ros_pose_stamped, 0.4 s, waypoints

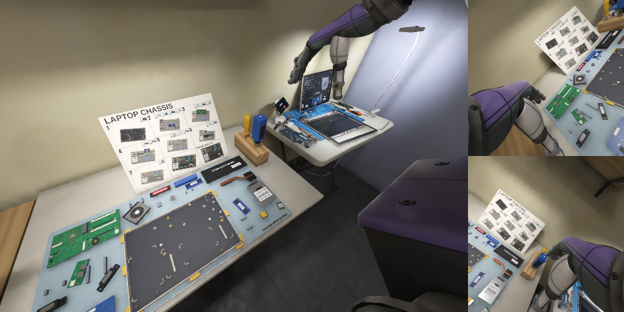R 384 -392 406, -1 0 -100, 100 3 -1, 96, tips 15 -12 123, 21 106 124, 4 106 125, -13 107 122. L 432 335 205, 0 0 -100, -94 34 0, 96, tips 15 12 123, 21 -106 124, 4 -106 125, -13 -107 122. Base. Head -32 43. Camera 164 -43 533, 62 -38 -69, -53 -85 0
right_pose: {position: {x: 0.3836, y: -0.3919, z: 0.4056}, orientation: {x: -0.695, y: -0.719, z: 0.003, w: 0.000}}
right_gripper: {position: 0.0960}
right_thumb: {thumb_x: 0.0149, thumb_y: -0.0121, thumb_z: 0.1230}
right_index: {index_x: 0.0211, index_y: 0.1057, index_z: 0.1242}
right_middle: {middle_x: 0.0039, middle_y: 0.1063, middle_z: 0.1253}
right_ring: {ring_x: -0.0125, ring_y: 0.1067, ring_z: 0.1216}
left_pose: {position: {x: 0.4322, y: 0.3352, z: 0.2055}, orientation: {x: 0.574, y: -0.819, z: 0.002, w: 0.000}}
left_gripper: {position: 0.0960}
left_thumb: {thumb_x: 0.0151, thumb_y: 0.0120, thumb_z: 0.1231}
left_index: {index_x: 0.0211, index_y: -0.1057, index_z: 0.1242}
left_middle: {middle_x: 0.0040, middle_y: -0.1062, middle_z: 0.1253}
left_ring: {ring_x: -0.0125, ring_y: -0.1069, ring_z: 0.1216}
base: {forward: 0.0000, left: 0.0000, turn_left: 0.000}
head: {pan: -0.554, tilt: 0.755}

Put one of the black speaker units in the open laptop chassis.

right_pose: {position: {x: 0.4309, y: -0.3557, z: 0.2467}, orientation: {x: -0.610, y: -0.792, z: 0.008, w: -0.001}}
right_thumb: {thumb_x: 0.0149, thumb_y: -0.0120, thumb_z: 0.1231}
right_index: {index_x: 0.0211, index_y: 0.1056, index_z: 0.1242}
right_ring: {ring_x: -0.0126, ring_y: 0.1067, ring_z: 0.1216}
left_pose: {position: {x: 0.4325, y: 0.3350, z: 0.2055}, orientation: {x: 0.574, y: -0.819, z: 0.002, w: 0.001}}
base: {forward: 0.0005, left: -0.0003, turn_left: -0.001}
